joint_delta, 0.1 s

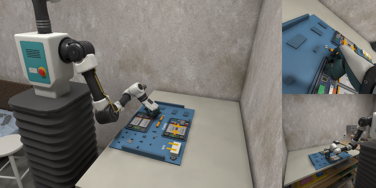R joints -7 21 101 -16 -91 95, 339 -449 13, 9 0 -100, -1 -100 0, 5, tips 18 32 107, 18 60 108, 7 46 62, -10 42 56, -22 41 51. Torso joints 458. Base. Camera -761 -780 682, 86 32 -40, 36 -93 0

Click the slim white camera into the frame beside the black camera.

R500509518508482497499t500501500i500502500m500499503r500499502l500499501 B500500500
